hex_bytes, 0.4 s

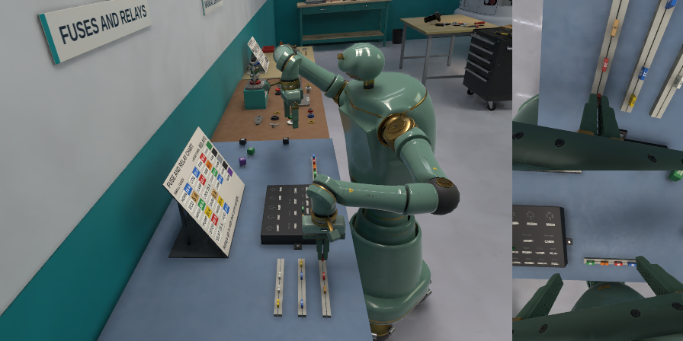R 91 507 1308, 0 100 0, -17 0 99, 110. L 129 718 792, -2 100 0, -100 -2 9, 4. Base. Camera 765, -4 48 88, 100 8 0

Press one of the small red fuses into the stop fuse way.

8008008008008008000004E988160A800800800FF7800800800
